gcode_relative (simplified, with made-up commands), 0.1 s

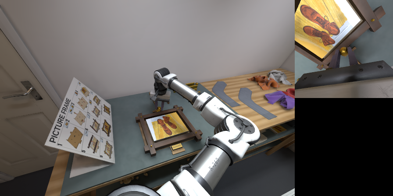R 700 -242 938, -1 -1 -100, 53 85 -1, 24. Base. Camera 251 -25 1423, 74 -23 -64, -30 -96 0

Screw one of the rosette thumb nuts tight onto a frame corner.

G91 G1 X2.0 Y19.9 Z0.6 A0.1 B-0.1 C8.2 S0.2
